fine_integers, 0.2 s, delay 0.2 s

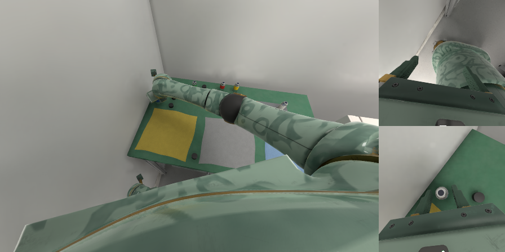R 632 43 817, 53 23 -82, 40 -92 0, 48. L 178 183 559, 0 1 -100, 0 -100 -1, 110. Base. Camera 131 -16 1351, 46 -12 -88, -24 -97 0
63186,4336,81738,-28249,-5947,-8895,4810,17794,18270,55948,-31353,21,47,11000,0,0,0

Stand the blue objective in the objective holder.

63208,4217,80923,-28245,-5933,-8908,4810,17792,18259,55949,-31353,22,45,11000,-1,1,0
